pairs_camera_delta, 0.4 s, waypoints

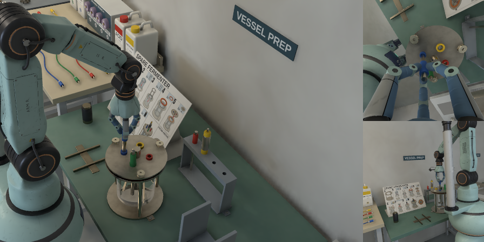R -184 35 1394, -9 76 64, 93 29 -21, 13, tips 0 -13 146, 12 7 146, -14 8 146. Base. Camera 2036, 8 -76 -65

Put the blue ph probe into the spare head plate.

position x=-4 y=+37 z=+32 rotation rx=+0.1 ry=+0.5 rz=+0.1 grip=-13 thumb thumb_x=+0 thumb_y=+13 thumb_z=-7 index index_x=-19 index_y=-10 index_z=-12 middle middle_x=+21 middle_y=-10 middle_z=-13 | base forward=+0 left=+0 turn_left=+0.0
